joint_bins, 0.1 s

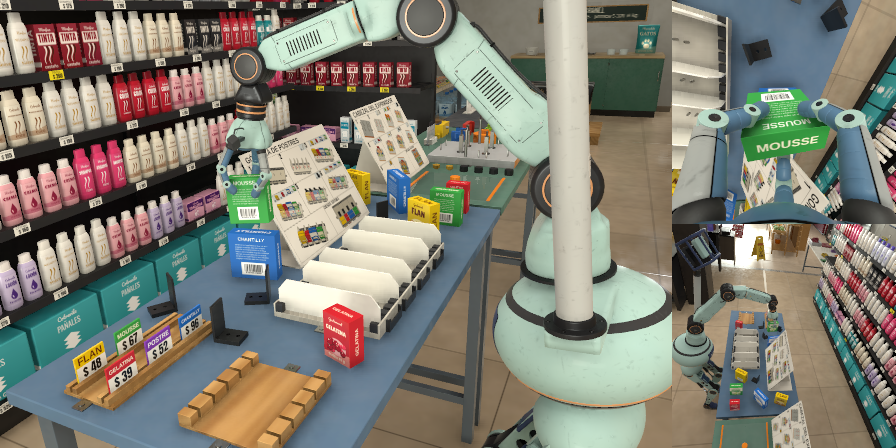R joints -15 28 74 1 63 25, 574 168 229, 12 8 -99, 98 -18 11, 42, tips 0 -27 146, 23 13 146, -29 16 147. Torso joints 279. Base. Camera -194 1030 565, 50 -79 -35, -85 -53 -3

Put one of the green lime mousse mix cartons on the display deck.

132 117 148 124 121 153 49 128 128 128 128 128 128 128 128 128 128 128 128 128
